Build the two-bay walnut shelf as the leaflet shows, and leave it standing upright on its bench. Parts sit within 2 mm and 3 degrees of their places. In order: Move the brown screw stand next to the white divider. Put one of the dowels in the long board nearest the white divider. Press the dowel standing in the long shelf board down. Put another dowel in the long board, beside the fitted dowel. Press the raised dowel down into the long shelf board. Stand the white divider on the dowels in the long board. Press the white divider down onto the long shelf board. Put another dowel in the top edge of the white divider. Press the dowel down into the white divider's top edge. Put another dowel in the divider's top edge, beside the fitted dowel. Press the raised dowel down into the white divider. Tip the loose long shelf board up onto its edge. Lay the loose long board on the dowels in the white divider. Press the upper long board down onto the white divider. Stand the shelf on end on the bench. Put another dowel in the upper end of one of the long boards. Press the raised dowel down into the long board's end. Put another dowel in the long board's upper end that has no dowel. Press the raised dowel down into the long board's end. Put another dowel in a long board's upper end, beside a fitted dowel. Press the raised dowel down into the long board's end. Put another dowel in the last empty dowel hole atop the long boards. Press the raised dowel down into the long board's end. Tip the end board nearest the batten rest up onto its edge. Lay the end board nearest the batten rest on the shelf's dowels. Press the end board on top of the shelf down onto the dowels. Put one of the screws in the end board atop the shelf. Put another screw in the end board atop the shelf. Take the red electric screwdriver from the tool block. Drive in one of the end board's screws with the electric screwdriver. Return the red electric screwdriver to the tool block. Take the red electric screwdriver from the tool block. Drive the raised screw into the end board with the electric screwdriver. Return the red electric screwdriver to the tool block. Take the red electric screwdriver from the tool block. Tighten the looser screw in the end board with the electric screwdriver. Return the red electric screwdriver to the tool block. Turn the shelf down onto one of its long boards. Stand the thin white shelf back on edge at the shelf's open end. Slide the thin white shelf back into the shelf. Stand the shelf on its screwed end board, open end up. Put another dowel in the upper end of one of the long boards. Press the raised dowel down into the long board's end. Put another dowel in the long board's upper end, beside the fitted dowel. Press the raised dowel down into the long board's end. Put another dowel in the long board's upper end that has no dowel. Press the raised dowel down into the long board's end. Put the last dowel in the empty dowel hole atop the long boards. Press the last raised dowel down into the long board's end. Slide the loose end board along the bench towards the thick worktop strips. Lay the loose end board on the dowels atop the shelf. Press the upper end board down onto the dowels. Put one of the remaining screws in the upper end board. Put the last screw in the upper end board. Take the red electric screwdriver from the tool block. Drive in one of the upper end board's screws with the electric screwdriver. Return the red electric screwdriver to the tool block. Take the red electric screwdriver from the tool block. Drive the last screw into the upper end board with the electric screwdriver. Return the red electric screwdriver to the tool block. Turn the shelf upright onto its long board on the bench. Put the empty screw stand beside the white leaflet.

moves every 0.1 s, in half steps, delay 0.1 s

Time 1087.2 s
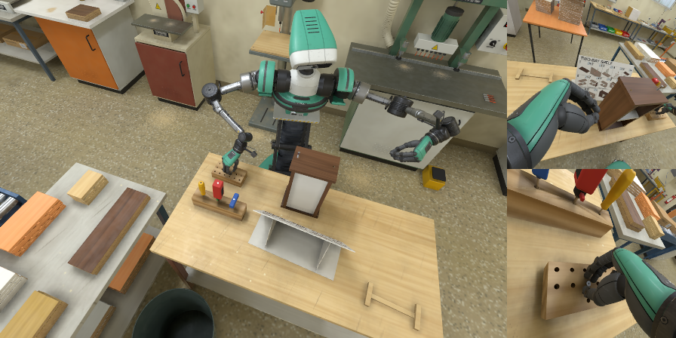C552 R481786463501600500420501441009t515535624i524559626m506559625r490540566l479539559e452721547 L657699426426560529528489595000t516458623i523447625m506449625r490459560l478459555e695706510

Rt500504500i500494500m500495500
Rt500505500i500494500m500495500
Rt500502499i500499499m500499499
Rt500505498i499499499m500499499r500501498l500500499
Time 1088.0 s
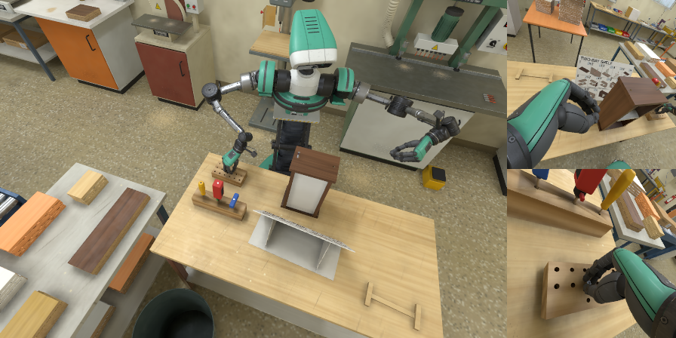C552 R481786463501600500420501441002t515538625i524553626m506556626r490540563l479539557e452721547 L657699426426560529528490595000t516458623i523447625m506449625r490459560l478459555e695706510

Rl500501498
R500498500i499499499r499501498
R500494500
R500488500
R500482500
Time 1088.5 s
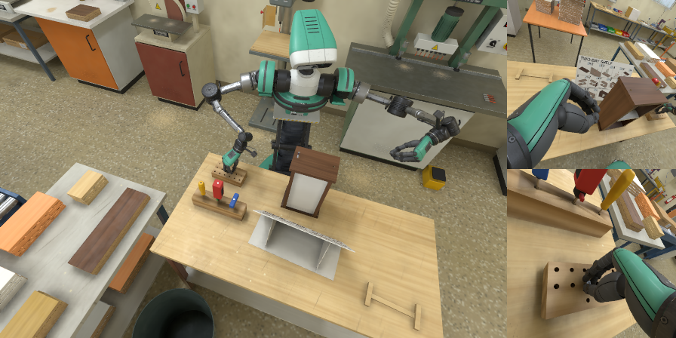C552 R481785463501600500420501440001t515538625i524553625m506556626r490541561l478540555e452721547 L657699426426560529528489595000t516458623i523447625m506449625r490459560l478459555e695706510

R500476500
R500474500
R500474500
R500476500
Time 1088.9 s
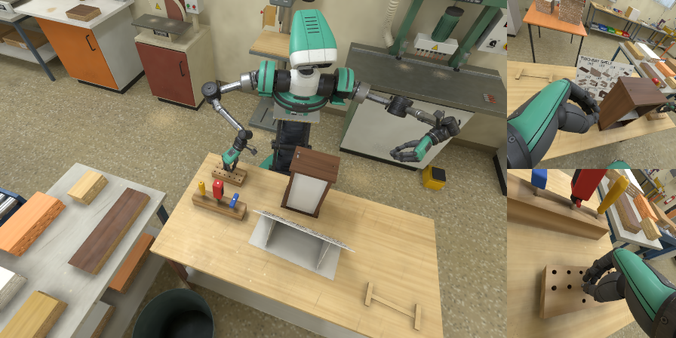C552 R481780463501600500420500441001t515538625i524553625m506556626r490541560l478540555e452720547 L657699426426560529528490595000t516458623i523447625m506449625r490459560l478459555e695706510

R500478500
R500484500
hold
hold
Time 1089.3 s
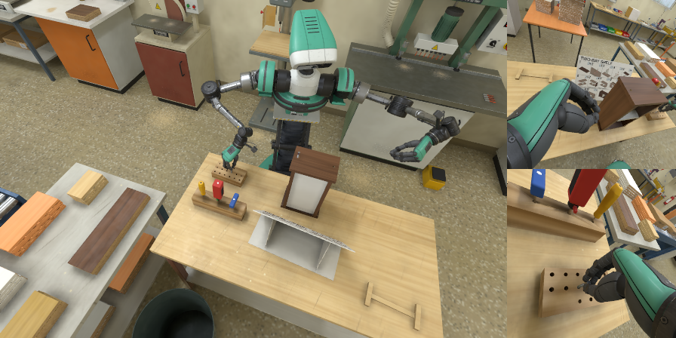C552 R481777463501600500420500441001t515538625i524553625m506556626r490541560l478540555e452719547 L657699426426560529528490595000t516458623i523447625m506449625r490459560l478459555e695706510

hold
hold
R500486500
R500468500
R500444502
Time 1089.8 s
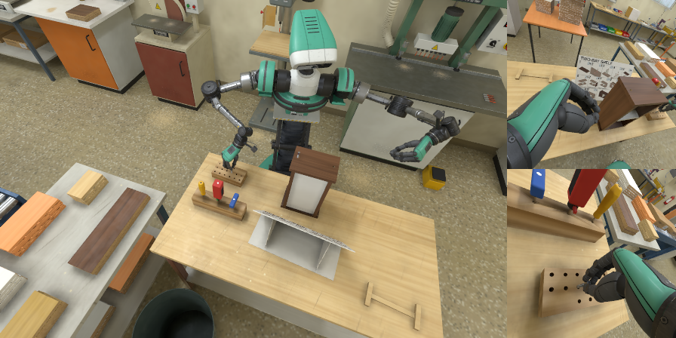C552 R481775462501600500420501441001t515538625i524553625m506556626r490541560l478540555e451718547 L657699426426560529528489595000t516458623i523447625m506449625r490459560l478459555e695706510

R502428502500498498500i500499500m500495498
R504416503499496494500
R505414505499494490500
R507414507500492488500
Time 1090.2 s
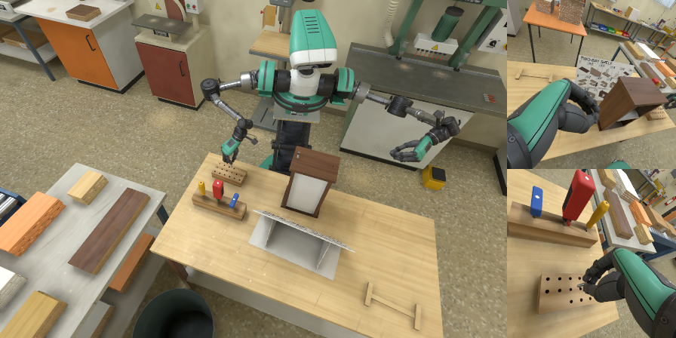C552 R482759463504600499421502439001t515538625i524553626m506555626r490541560l478540555e450713549 L657699426426560529528489595000t516458623i523447625m506449625r490459560l478459555e695706510

R507414507498492488500
R505414507498492488500
R505414507498492486500
R507414507498492486500e500478502
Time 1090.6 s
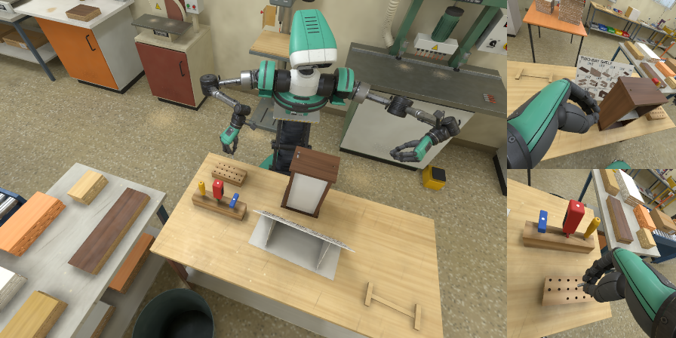C552 R484741464513599498425508434001t515538625i524553626m506555626r490541560l478540555e450709552 L657699426426560529528490595000t516458623i523447625m506449625r490459560l478459555e695706510

R507414505498492488500e501482496
R507414505497492490500e502488488
R507416507498492488500e502490486
R511418506498492488500e503492480
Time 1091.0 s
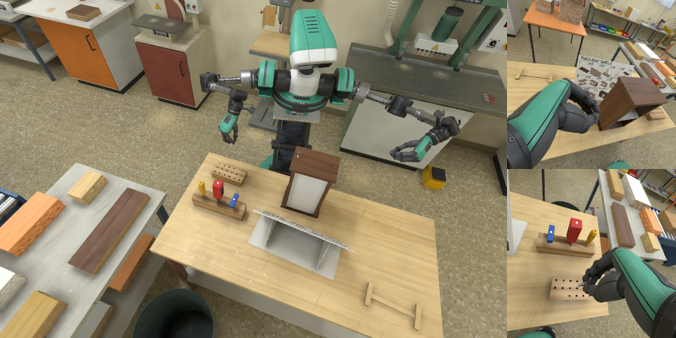C552 R486722466522598497430513430001t515538625i524553626m506555626r490541560l478540555e450706551 L657699426426560529528490595000t516458623i523447625m506449625r490459560l478459555e695706510

R516416504498492488500
R526420503496490485500
R536424503494490483500
R544428500494488483500
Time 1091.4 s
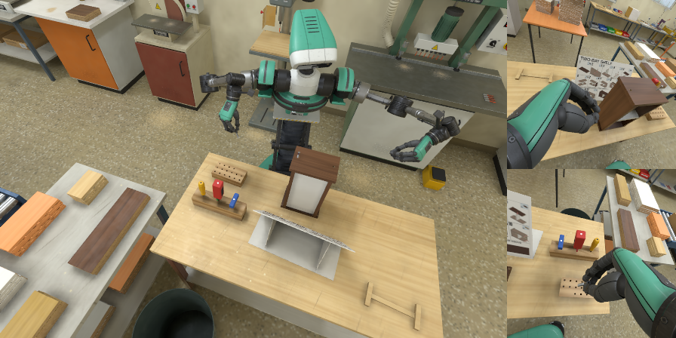C552 R490705467532595496436518425001t515538625i524553626m506555626r490541560l478540555e451704543 L657699426426560529528490595000t516458623i523447625m506449625r490459560l478459555e695706510

R551434499494486483500
R561450496492486483500
R571464493490486483500
R578480490490484485500
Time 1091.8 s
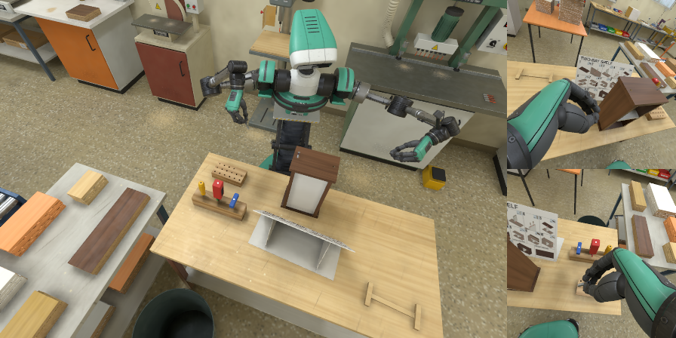C552 R503693466544590495446521418001t515538625i524553626m506555626r490541560l478540555e454703534 L657699426426560529528489595000t516458623i523447625m506449625r490459560l478459555e695706510

R582490489490482485500e512502471
R584496489490484487500
R584496487489484490500
R583498485489484494500
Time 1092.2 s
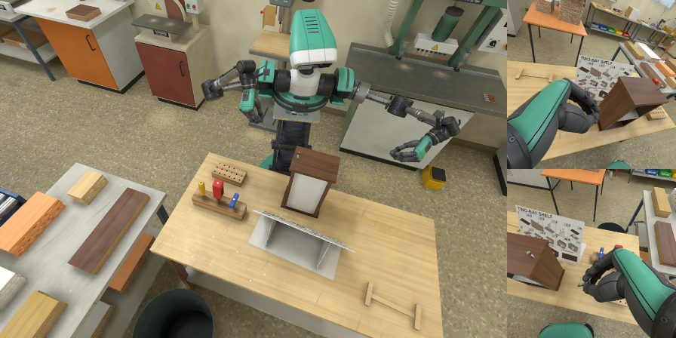C552 R521690463553585494459519411001t515538625i524553626m506555626r490541560l478540555e458704526 L657699426426560529528489595000t516458623i523447625m506449625r490459560l478459555e695706510

R583500483489484494500
R584500479488484498500
R582500475490484501500
R581498470489484505500
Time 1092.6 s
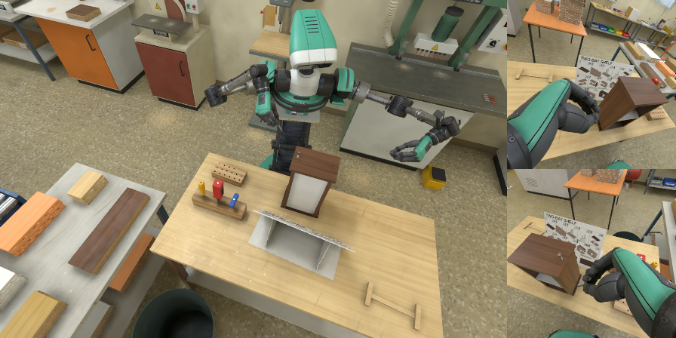C552 R538690459555584494470513405001t515538625i524553626m506555626r490541560l478540555e465704515 L657699426426561529528489595000t516458623i523447625m506449625r490459560l478459555e695706510

R581498466489484507500
R579498464490484511500
R578500460492484513500e557476451
R578498458492484515500
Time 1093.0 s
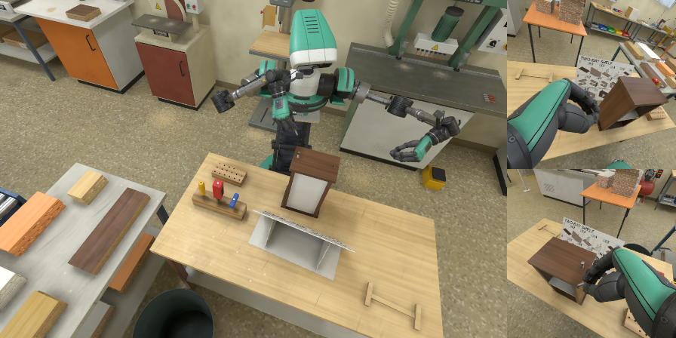C552 R555690452550587495482505402001t515538625i524553626m506555626r490541560l478540555e476700504 L657699426426560529528489595000t516458623i523447625m506449625r490459560l478459555e695706510

R576498456492484517500
R575498455493484519500
R573498455495484522500
R570498457495484522500
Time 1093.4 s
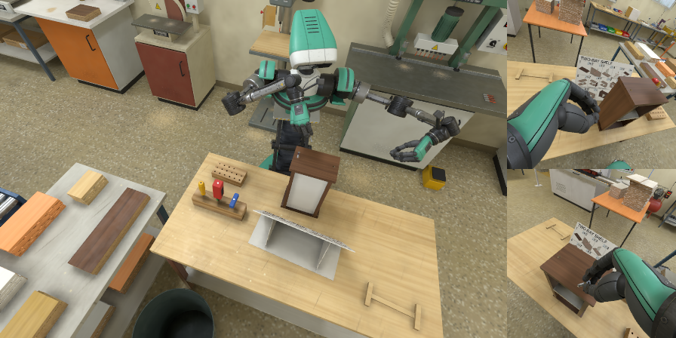C552 R571690442538592497494500400001t515538625i524553626m506555626r490541560l478540555e492694495 L657699426426560529528489595000t516458623i523447625m506449625r490459560l478459555e695706510

R568498457495484522500
R565498454495486524500
R559498451497486524500
R553498451499486524500
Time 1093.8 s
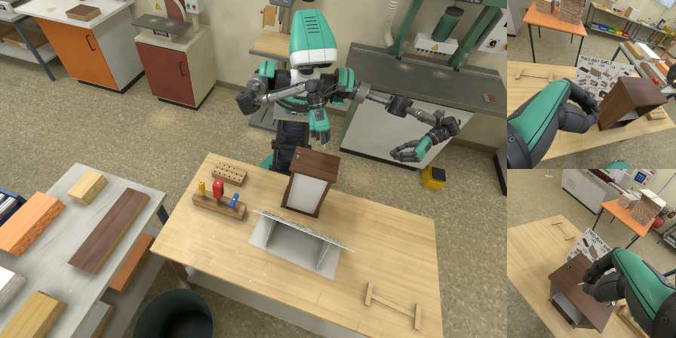C552 R585690433522598499506497400001t515538625i524553626m506555626r490541560l478540555e510687490 L657699426426560529528489595000t516458623i523447625m506449625r490459560l478459555e695706510

R551500448499486524500e588458504
R549508450499484522500e587456510
R543516453499486520500e583464515
R526532469498492514500e545484510
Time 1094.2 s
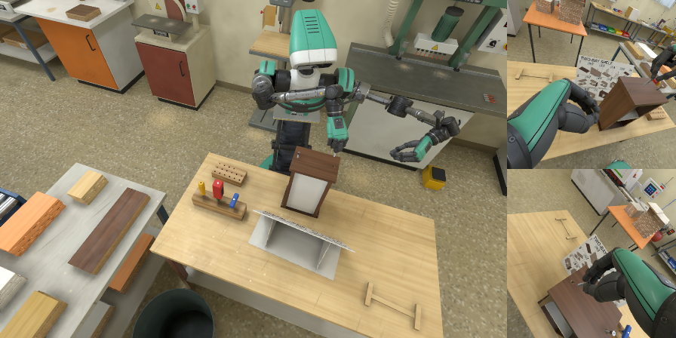C552 R595692422504600501517500402001t515538625i524553626m506555626r490541560l478540555e529679492 L657699426426560529528489595000t516458623i523447625m506449625r490459560l478459555e695706510

R508540487e502496500
R496530497
R494508499
hold
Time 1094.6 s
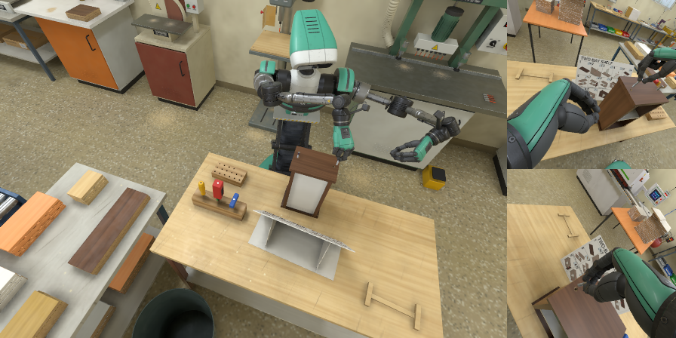C552 R597698419500600500520500402001t515538625i524553626m506555626r490541560l478540555e529679492 L657699426426560529528489595000t516458623i523447625m506449625r490459560l478459555e695706510

hold
hold
hold
R498504502504500501500
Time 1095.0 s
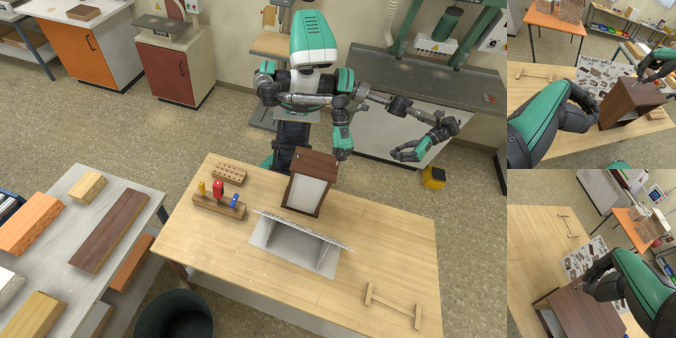C552 R598698419500600500520500402001t515538625i524553626m506555626r490541560l478540555e528679492 L657699426426560529528490595000t516458623i523447625m506449625r490459560l478459555e695706510

R498508502508500501500e512494502
R500510502510500503500e513494506
R500508502508500503500e514492504
hold
